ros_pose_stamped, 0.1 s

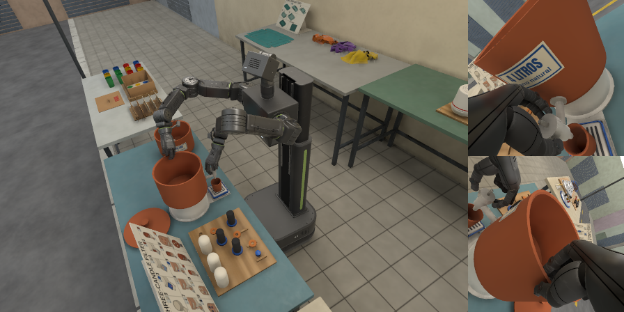R 581 -47 984, 29 2 -96, -6 100 1, 1, tips 13 30 104, 20 43 106, 5 43 105, -9 36 47, -18 35 43. L 407 47 891, -1 -1 -100, -86 -51 1, 35, tips 13 -16 104, 20 -63 105, 5 -63 105, -8 -33 55, -18 -33 49. Base. Camera 632 1046 1858, -25 -71 -66, -90 42 -11
right_pose: {position: {x: 0.5808, y: -0.0472, z: 0.9840}, orientation: {x: -0.028, y: 0.989, z: 0.007, w: 0.146}}
right_gripper: {position: 0.0005}
right_thumb: {thumb_x: 0.0126, thumb_y: 0.0301, thumb_z: 0.1037}
right_index: {index_x: 0.0201, index_y: 0.0431, index_z: 0.1057}
right_middle: {middle_x: 0.0051, middle_y: 0.0433, middle_z: 0.1048}
right_ring: {ring_x: -0.0087, ring_y: 0.0360, ring_z: 0.0471}
right_little: {little_x: -0.0184, little_y: 0.0351, little_z: 0.0427}
left_pose: {position: {x: 0.4067, y: 0.0471, z: 0.8906}, orientation: {x: 0.870, y: -0.493, z: -0.003, w: 0.005}}
left_gripper: {position: 0.0347}
left_thumb: {thumb_x: 0.0130, thumb_y: -0.0157, thumb_z: 0.1043}
left_index: {index_x: 0.0198, index_y: -0.0632, index_z: 0.1051}
left_middle: {middle_x: 0.0053, middle_y: -0.0627, middle_z: 0.1054}
left_ring: {ring_x: -0.0083, ring_y: -0.0334, ring_z: 0.0548}
left_little: {little_x: -0.0178, little_y: -0.0330, little_z: 0.0493}
base: {forward: 0.0000, left: 0.0000, turn_left: 0.000}

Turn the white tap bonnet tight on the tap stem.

right_pose: {position: {x: 0.5809, y: -0.0477, z: 0.9844}, orientation: {x: -0.028, y: 0.989, z: 0.006, w: 0.146}}
right_gripper: {position: 0.0000}
right_thumb: {thumb_x: 0.0204, thumb_y: 0.0769, thumb_z: 0.0648}
right_index: {index_x: 0.0104, index_y: 0.0131, index_z: 0.0848}
right_middle: {middle_x: 0.0031, middle_y: 0.0212, middle_z: 0.0888}
right_ring: {ring_x: -0.0090, ring_y: 0.0355, ring_z: 0.0468}
right_little: {little_x: -0.0181, little_y: 0.0351, little_z: 0.0426}
left_pose: {position: {x: 0.4078, y: 0.0469, z: 0.8923}, orientation: {x: 0.941, y: -0.338, z: -0.002, w: -0.001}}
left_gripper: {position: 0.0261}
left_thumb: {thumb_x: 0.0131, thumb_y: -0.0204, thumb_z: 0.1043}
left_index: {index_x: 0.0199, index_y: -0.0588, index_z: 0.1051}
left_middle: {middle_x: 0.0053, middle_y: -0.0578, middle_z: 0.1054}
left_ring: {ring_x: -0.0083, ring_y: -0.0334, ring_z: 0.0549}
left_little: {little_x: -0.0179, little_y: -0.0329, little_z: 0.0501}
base: {forward: 0.0000, left: -0.0001, turn_left: 0.000}
